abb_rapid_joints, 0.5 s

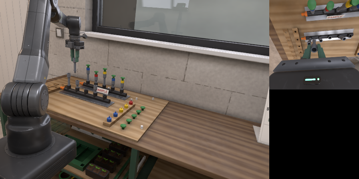R joints -31 41 58 0 80 31, 600 254 240, 0 0 -100, 0 -100 0, 22. Torso joints 478. Base. Camera -348 -562 508, 87 36 -34, 41 -91 10
MoveAbsJ [-31.3,41.2,58.5,0.1,80.5,31.5], vmax, fine, tool0;
g_MoveTo 21.7;
Set_torso [477.5];
Set_base [0.0,0.0,0.0];

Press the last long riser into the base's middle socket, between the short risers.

MoveAbsJ [-23.9,37.0,73.7,-0.1,69.7,24.1], vmax, fine, tool0;
g_MoveTo 0.0;
